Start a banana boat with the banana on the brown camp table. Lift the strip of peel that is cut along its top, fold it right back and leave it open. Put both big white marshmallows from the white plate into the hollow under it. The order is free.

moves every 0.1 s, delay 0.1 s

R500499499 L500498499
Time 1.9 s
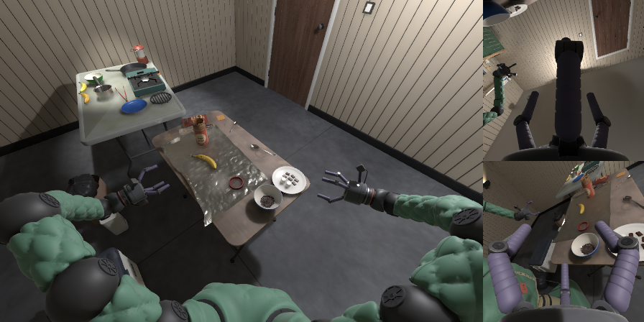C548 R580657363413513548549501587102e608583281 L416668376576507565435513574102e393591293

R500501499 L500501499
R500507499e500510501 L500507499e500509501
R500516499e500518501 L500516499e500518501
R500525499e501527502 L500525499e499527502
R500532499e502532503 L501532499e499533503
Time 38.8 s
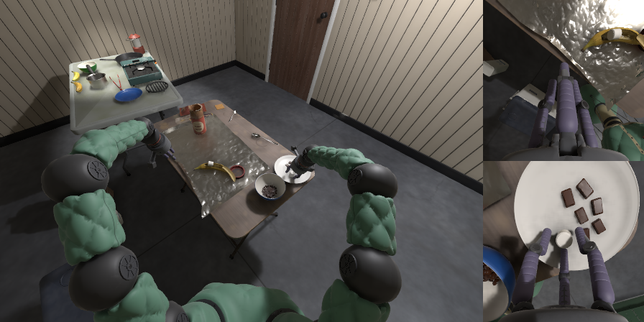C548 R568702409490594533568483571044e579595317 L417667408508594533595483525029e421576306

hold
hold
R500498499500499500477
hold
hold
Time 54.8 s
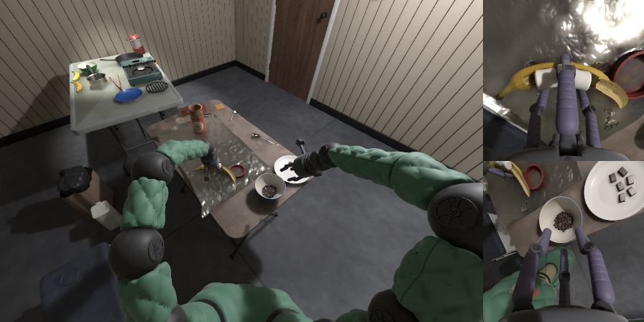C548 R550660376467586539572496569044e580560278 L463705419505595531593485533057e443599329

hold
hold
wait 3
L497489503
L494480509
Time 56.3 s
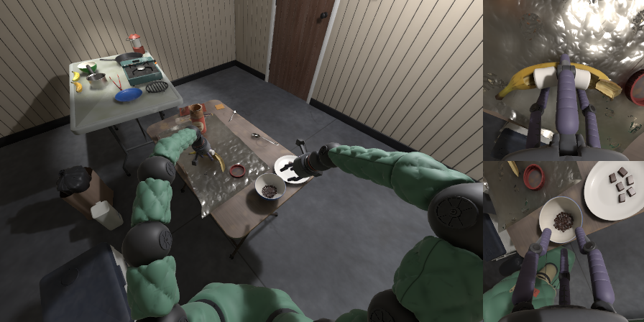C548 R550660376467586539572496569044e580560278 L452699440515593534598481509056e440612337

L489514520
L493514512
L496509506501501500500
hold
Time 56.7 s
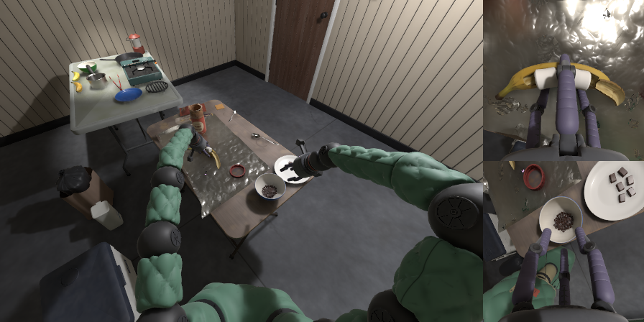C548 R550660376467586539572496569044e580560278 L448704449519592535598479500056e441630342

hold
hold
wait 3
L501499497
L502499496
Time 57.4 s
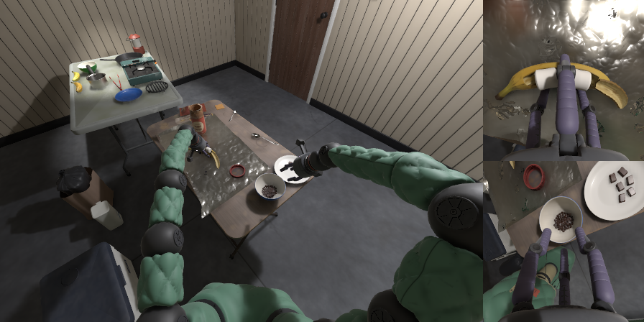C548 R550660376467586539572496569044e580560278 L447705450519591536598480500056e442633342

hold
hold
hold
hold
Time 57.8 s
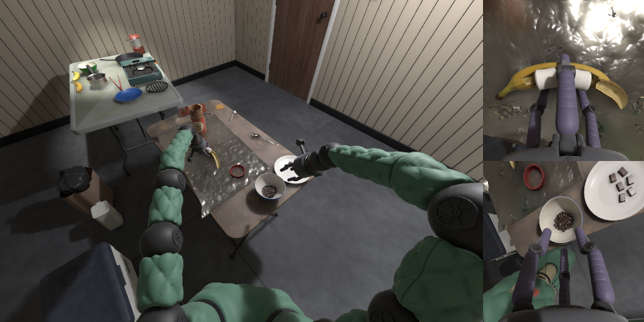C548 R550660376467586539572496569044e580560278 L447705450519591536598480500056e441632342

hold
L500499498500500500514
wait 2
L500499498
L500498498
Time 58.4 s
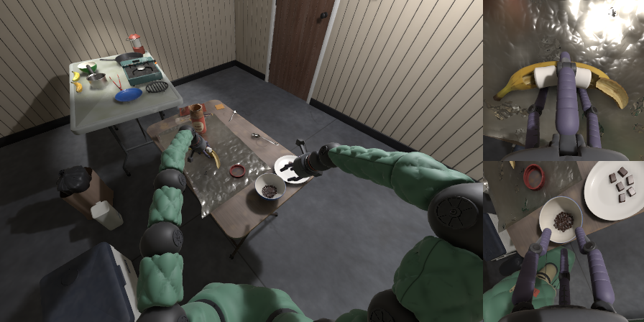C548 R550660376467586539572496569044e580560278 L447706450519591536598480500069e442632342

hold
hold
hold
hold
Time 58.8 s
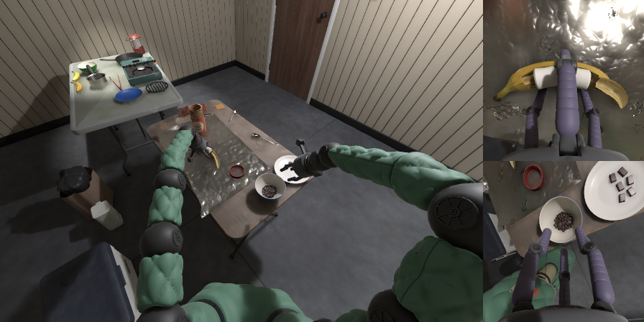C548 R550660376467586539572496569044e580560278 L447706450519591536598480500070e442632342

hold
L500497498
hold
hold
L500498498
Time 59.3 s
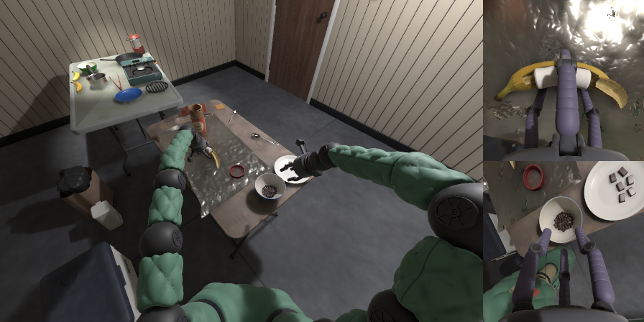C548 R550660376467586539572496569044e580560278 L447705450519591536598480500070e441632342

L499492496
L497480492
L494468488
L493459485
L490457480500499500500
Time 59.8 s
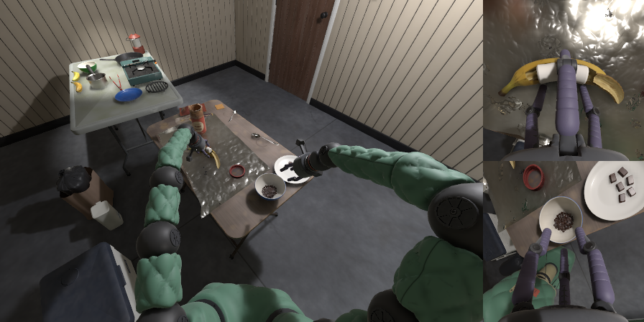C548 R550660376467586539572496569044e580560278 L446701448519591536598480500070e440626341

L487456475499497500500
L481456468499494500500
L474458460498491500500
L469461453498488501500
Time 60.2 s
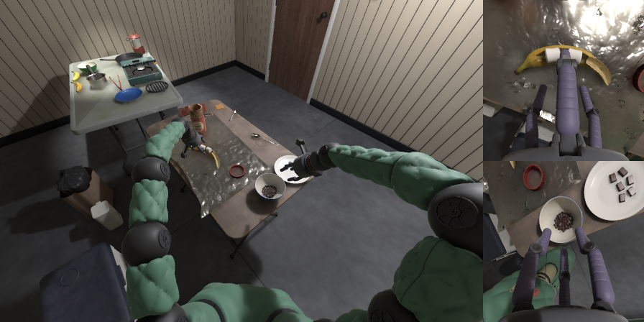C548 R550660376467586539572497569044e580560278 L443688442518591537598480502070e435609335

L466463449497487501500
L467465449497486501500
L468467452497487500500
L472472458498488500500
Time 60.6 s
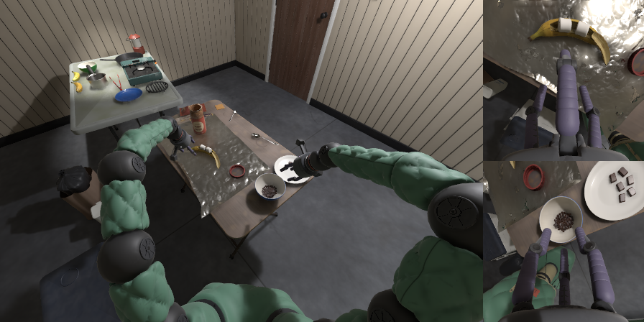C548 R550659376467586539572497569044e580560278 L432676427512592537597481516070e428590322

L477477466498491500500
L485484476498494500500
L492490487
L497495494499498500500
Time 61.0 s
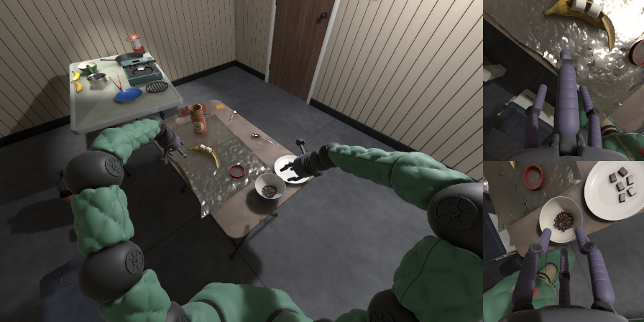C548 R550659376467586539572496569044e580561279 L424669416508593537594481527070e424580312

hold
hold
hold
hold
hold
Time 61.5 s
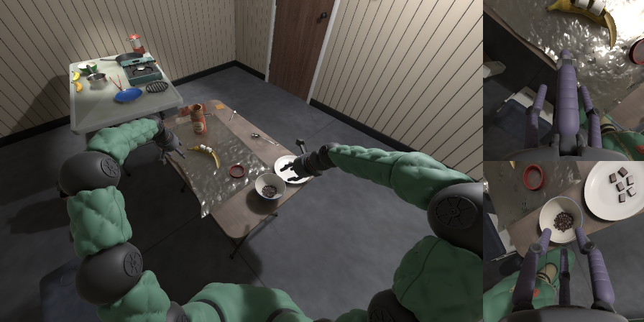C548 R550660376467586539572496569044e580561278 L424668414508593536594481529070e424579311

hold
L501499500
hold
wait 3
L500498499
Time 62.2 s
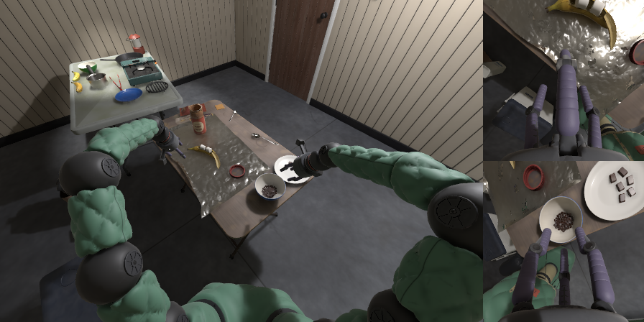C548 R550660376467586539572496569044e580561278 L424668415508593536594481529070e424579311

hold
hold
hold
hold
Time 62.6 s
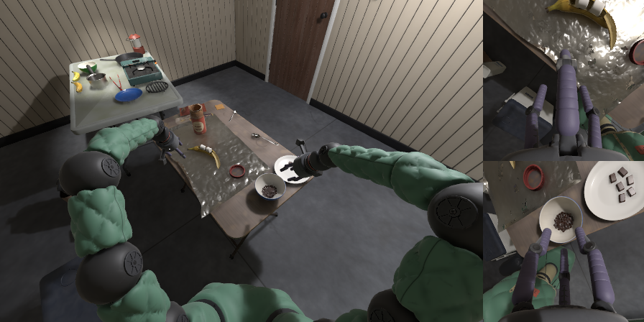C548 R550660376467586539572496569044e580561278 L424668415508593536594481529070e424579311

hold
hold
hold
hold
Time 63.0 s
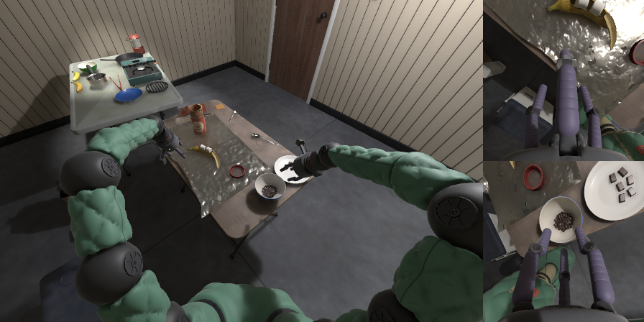C548 R550660376467586539572496569044e580561278 L424668415508593536594481529070e424579311

done
